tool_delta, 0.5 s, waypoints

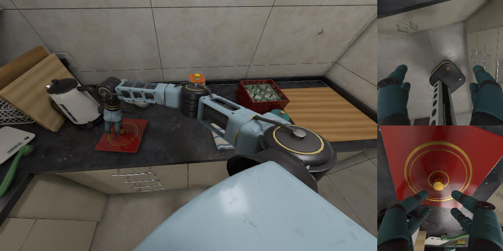R -351 479 367, -34 94 -7, 18 -1 -98, 39, tips 19 -28 131, 19 28 131, -19 28 131, -19 -28 131. L -462 359 -156, 0 100 0, 14 0 99, 112, tips 19 66 131, 19 -66 131, -19 -66 131, -19 66 131. Base. Head -40 52. Camera 1299, 0 78 62, 100 0 0

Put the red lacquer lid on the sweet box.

R509496530500500500499i500500500m500500500r500500500 L500500500 B500500500
